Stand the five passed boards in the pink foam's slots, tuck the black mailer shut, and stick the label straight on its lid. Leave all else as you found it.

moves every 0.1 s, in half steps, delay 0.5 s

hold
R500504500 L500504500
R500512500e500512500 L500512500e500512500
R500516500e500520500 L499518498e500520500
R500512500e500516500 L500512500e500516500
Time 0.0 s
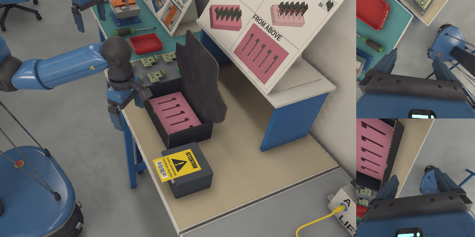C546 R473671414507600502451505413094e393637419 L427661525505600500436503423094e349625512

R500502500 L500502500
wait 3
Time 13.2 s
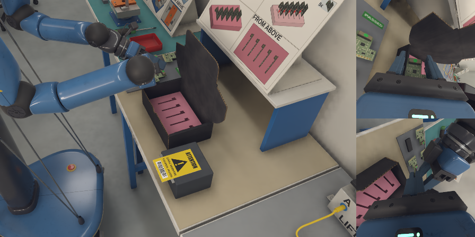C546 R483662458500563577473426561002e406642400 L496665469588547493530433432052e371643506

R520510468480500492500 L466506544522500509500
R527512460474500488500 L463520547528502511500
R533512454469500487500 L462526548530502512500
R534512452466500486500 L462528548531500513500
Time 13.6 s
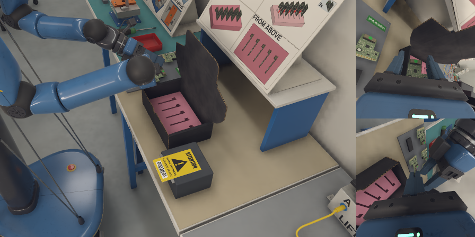C546 R484663457501564577472427562002e406642400 L492663473588548494531435431058e368643508

R533512450466500486500 L462528548531500513500
R535512449466500486500 L460528549531502513500
R535510449466500486500 L460526549531502513500
R535510449466500486500 L462530548529500513500
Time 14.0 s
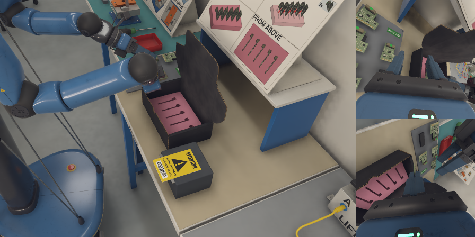C546 R490666449507577563467442574002e410641400 L484666483583555503534453419058e361642510

R535508449468500485500 L462534546528500511500
R535510449469500487500 L467540541523500511500
R533514450471502487500 L471546537518500509500
R528522453477502489500 L479542529512500505500
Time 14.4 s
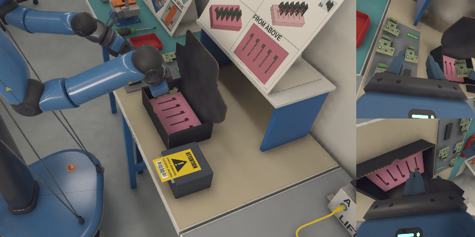C546 R498669437515589542462466586002e413641401 L475672494577561516537477410058e355641512

R523532457486500494500 L483532520508500503500
R517532467494500496500 L489518510
R511524477 L496506502
R504516487
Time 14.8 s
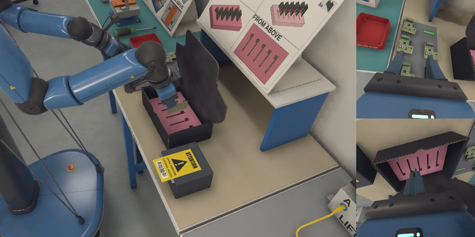C546 R505671426525595520460491591002e416640402 L468681503573563527538496407058e350639513

L500500500
R500500500
hold
hold
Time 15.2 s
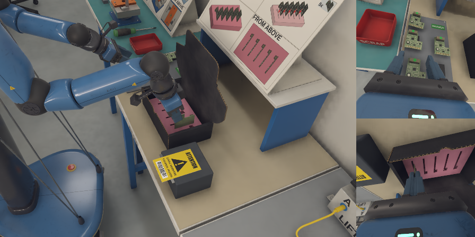C546 R510678419528595513460499591002e416640401 L466686506572563529538500407058e348638513

R498500501498500501500 L502500499
R497504504 L504504500
R499506503498498501500 L505508502
R500508500 L505508502500502500500
R500510500 L505508502
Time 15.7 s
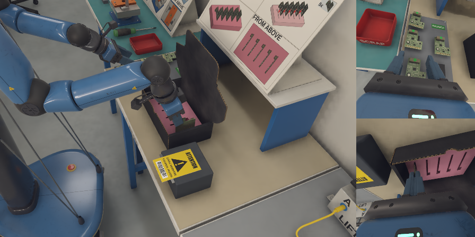C546 R510679418528595513460499592002e416640401 L466686506572563529538500407058e348639513

R497510499 L505508502
R497510499 L503508501
R500510500 L502510499
R500508500 L502510499
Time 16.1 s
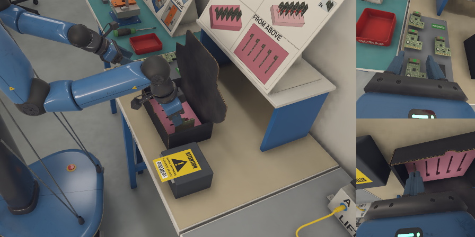C546 R510680418528595512459500591002e416640401 L467687506572563529538500407058e349639513

R500508500 L500510500
R500510500 L498510501
R500508500 L500508500
R500506500 L500506500
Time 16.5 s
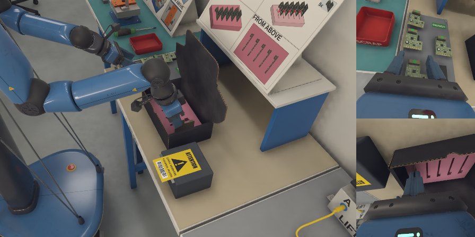C546 R509682418528595512459500591002e415640401 L468689507572563529537500407058e350639512

hold
hold
hold
R500502500500500500514 L500500500500500500470
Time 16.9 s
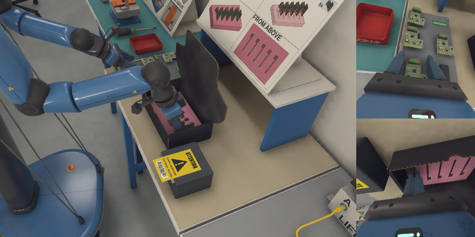C546 R510684418528595512459500591002e415640401 L468692507572563529537500407058e350639512

R500502500500500500510
hold
R500500500
hold
hold
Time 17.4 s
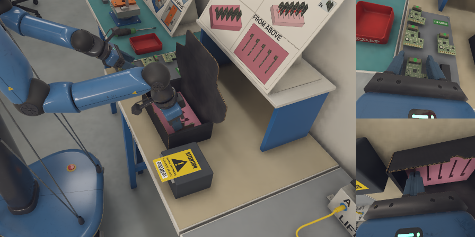C546 R510684418528595512459500591002e415640401 L468692507572563529537500407058e350639512

hold
hold
hold
hold
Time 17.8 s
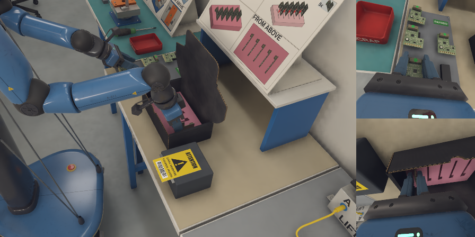C546 R510685418528595512459500591012e415640401 L468692507572563529537500407037e350639512

R500494500 L500494500
R500482500 L500484500
R496468504503500501500 L504472494497500499500
R489456510506500504500 L511458486491500496500
R483454520513500504500 L519450475483500493500
R474458533522500509500 L527450464477498489500
R465464542527500513500 L533452454472498489500
